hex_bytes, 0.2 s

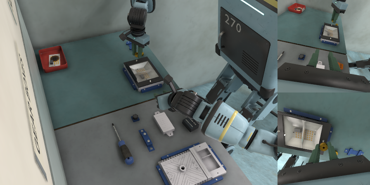R 10 795 1024, 0 100 0, -77 0 64, 25. L 104 740 696, -34 57 75, 92 1 40, 30. Base. Camera 873, 2 72 69, 100 -2 0

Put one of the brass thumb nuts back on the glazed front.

81B7F686C8007FF853FFF800800800800800800B90800800800
